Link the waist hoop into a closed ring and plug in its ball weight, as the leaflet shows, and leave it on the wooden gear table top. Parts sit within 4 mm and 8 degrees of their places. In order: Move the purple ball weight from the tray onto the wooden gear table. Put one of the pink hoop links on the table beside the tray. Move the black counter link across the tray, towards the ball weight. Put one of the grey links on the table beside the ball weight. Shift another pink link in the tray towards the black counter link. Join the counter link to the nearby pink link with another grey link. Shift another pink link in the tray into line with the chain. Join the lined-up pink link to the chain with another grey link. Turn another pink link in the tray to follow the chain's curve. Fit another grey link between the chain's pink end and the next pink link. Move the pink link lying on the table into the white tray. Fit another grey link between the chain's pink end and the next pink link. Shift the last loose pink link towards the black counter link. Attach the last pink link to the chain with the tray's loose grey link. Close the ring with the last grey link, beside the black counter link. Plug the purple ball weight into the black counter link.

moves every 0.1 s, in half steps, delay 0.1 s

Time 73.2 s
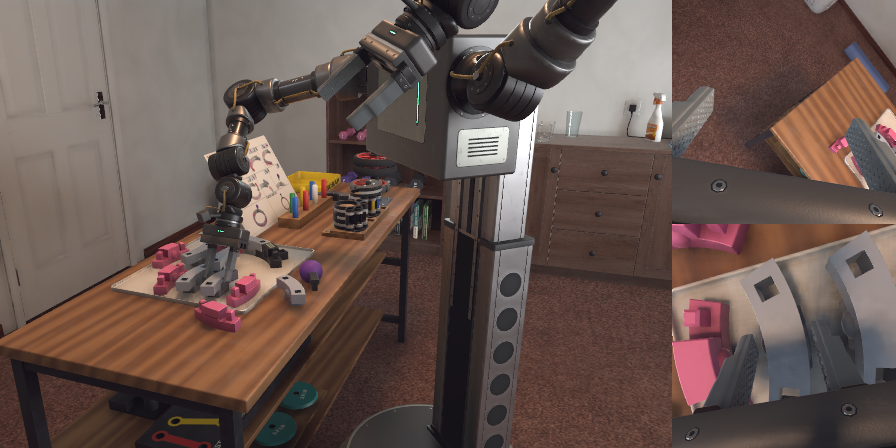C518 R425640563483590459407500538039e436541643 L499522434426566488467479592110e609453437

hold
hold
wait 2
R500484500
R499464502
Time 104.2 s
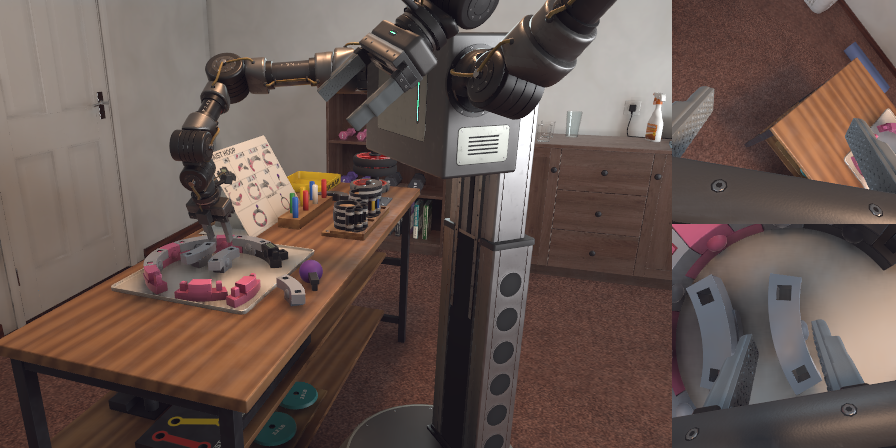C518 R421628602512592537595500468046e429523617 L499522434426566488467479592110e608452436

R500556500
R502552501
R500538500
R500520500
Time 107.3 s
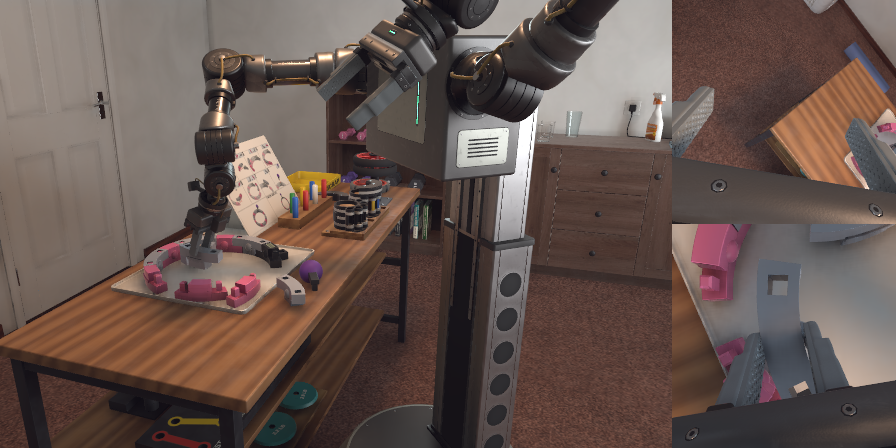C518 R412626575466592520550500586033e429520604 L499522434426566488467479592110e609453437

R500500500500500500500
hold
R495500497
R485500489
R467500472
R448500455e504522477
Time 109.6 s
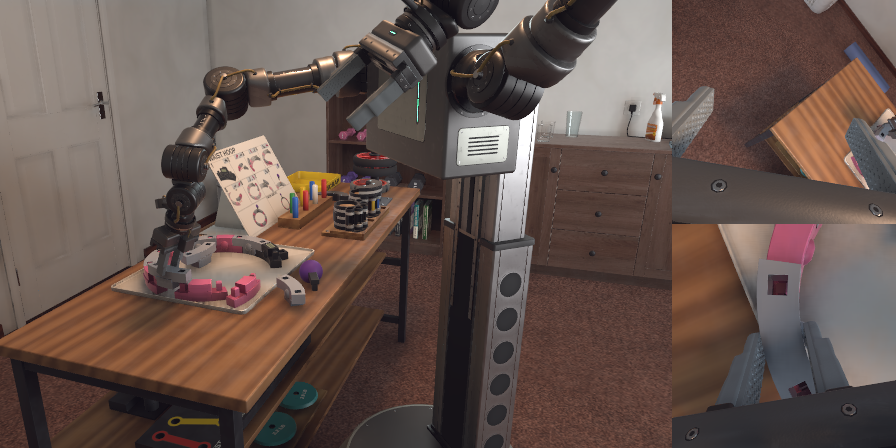C518 R396633561466592520550500586033e432530592 L499522434426566488467479592110e608453436

R501512503e501520507
R500512500
R500512500
R500512500
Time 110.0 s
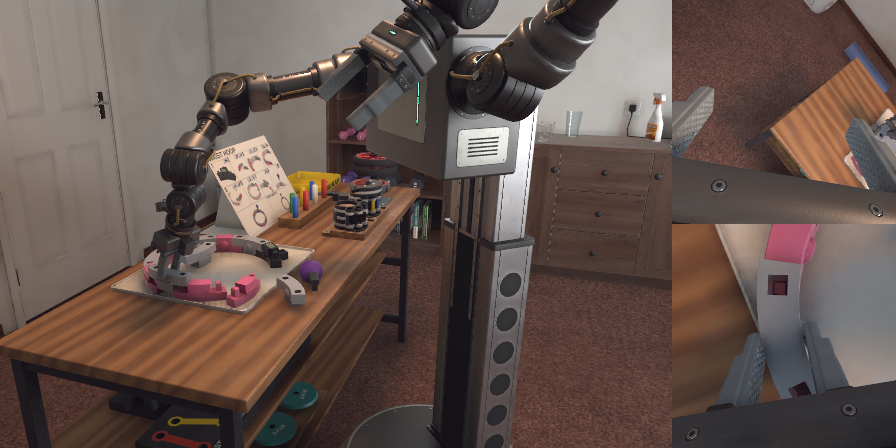C518 R395636562466592520550500586033e432534593 L499522434426566488467479592110e609453437

R500512500
R500512500500498500500
R500512500
R500512500
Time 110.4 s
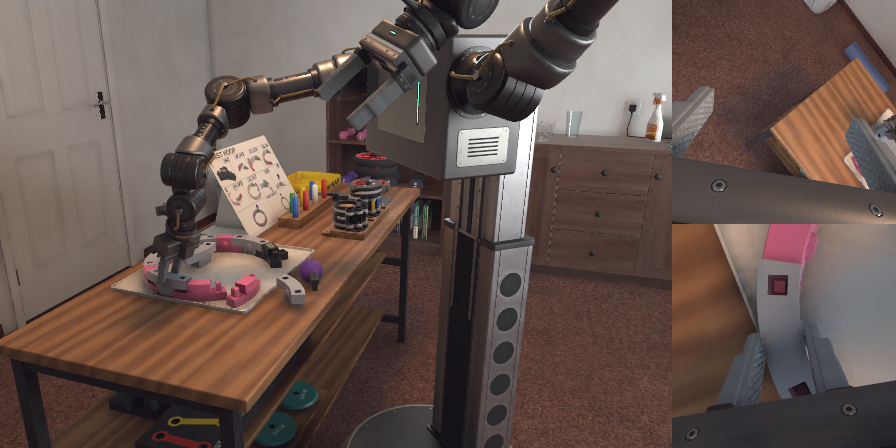C518 R395638561466592520550500587033e433536593 L499522434426566488467479592110e609453437

R500508500
R500504500
R500502500500500500513
hold
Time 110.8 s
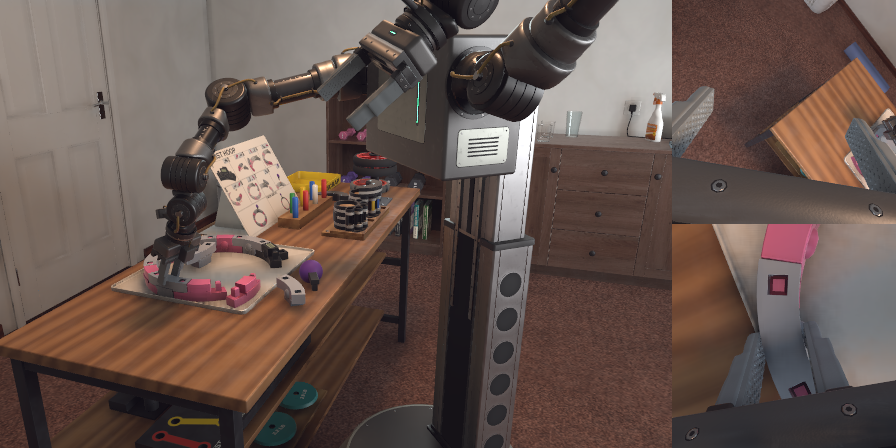C518 R395640561466592520550500587033e433537593 L499522434426566488467479592110e609453437

hold
hold
hold
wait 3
R502484501
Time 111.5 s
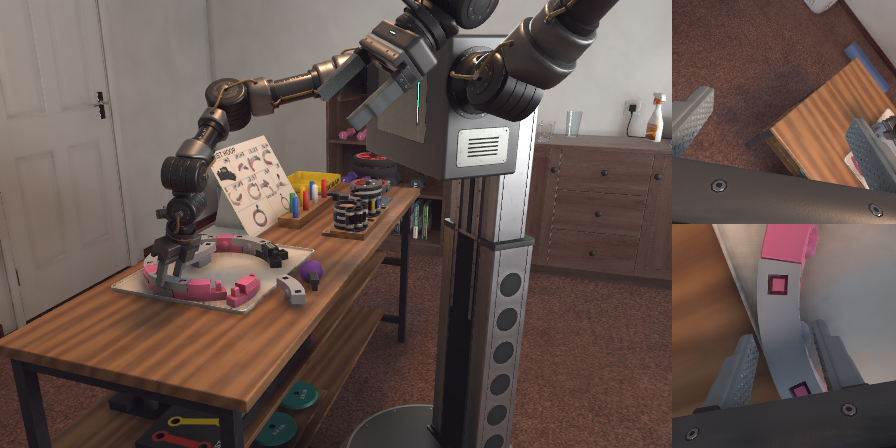C518 R395640561466592520550500587046e433537592 L499522434426566488467479592110e609453437

R504464500500496500500
R519442499500478500500
R538436498500458500500
R563450494500430500500
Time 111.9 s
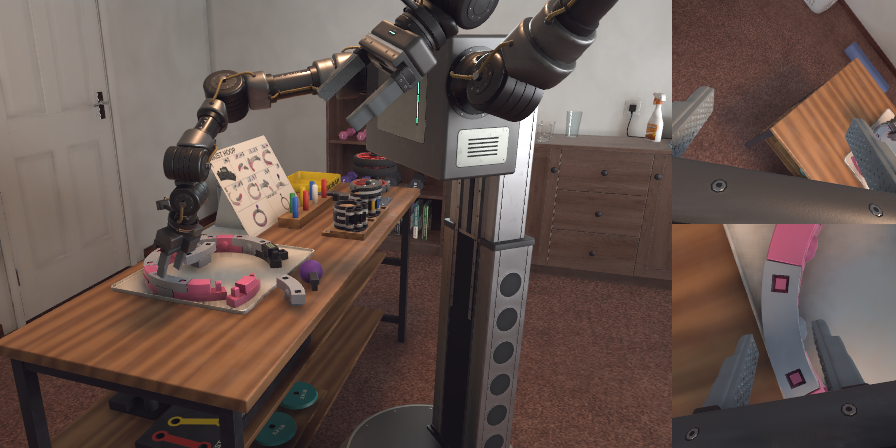C518 R398632561464592517542500591046e432532595 L499522434426566488467479592110e609453437

R585474492500408500500
R601494492500394500500e494490588
R604500490500390500500
R609502490500386500500e503518600
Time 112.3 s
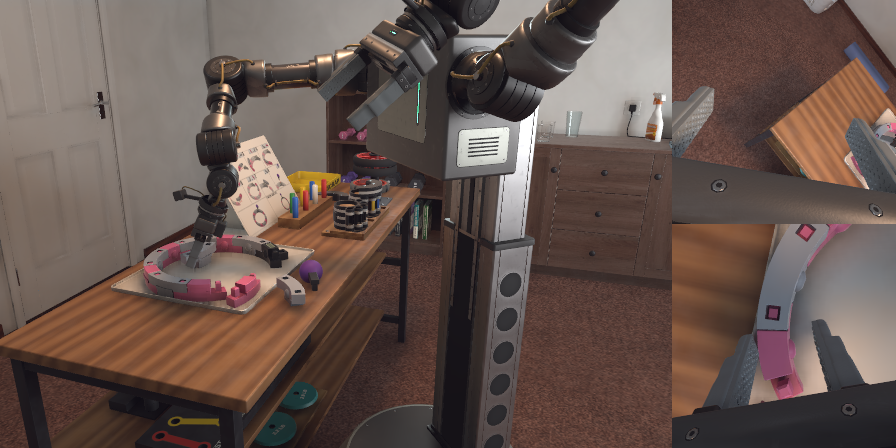C518 R414627560461592493482500598046e429524609 L499522434426566488467479592110e609453437

R609500490500386500500e508524601
R608500492498392499500
R598500493498404499500
R575502494498426499500
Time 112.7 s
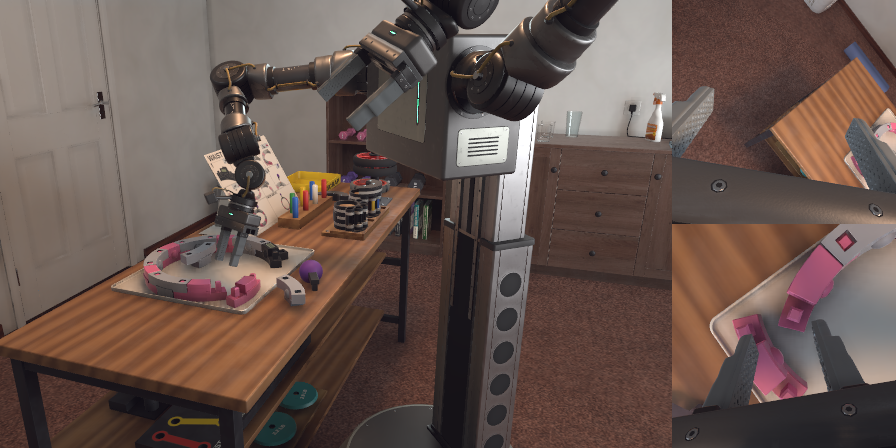C518 R435627558475592469421499561046e430528627 L499522434426566488467479592110e609453436

R549502495498450499500
R523502497498476499500
R510500499
hold
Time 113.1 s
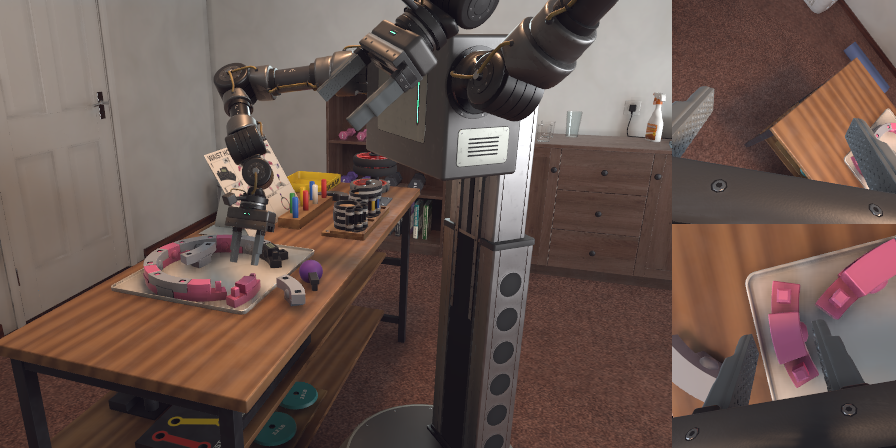C518 R443627558485591462406500535046e431530633 L499522434426566488467479592110e609453436

R499500502500500500500
hold
hold
R500510500
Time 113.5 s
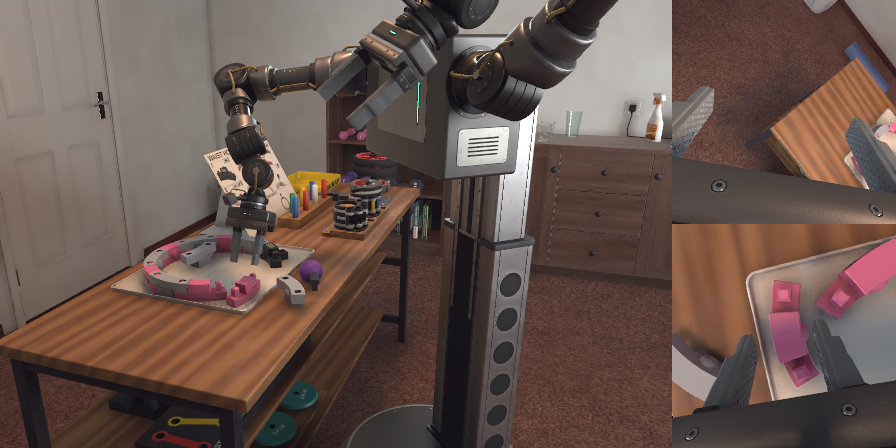C518 R443627558486591462406500535046e431530633 L499522434426566488467479592110e609453437

R500524500
R500544500
R500556500e504538493
R500554500
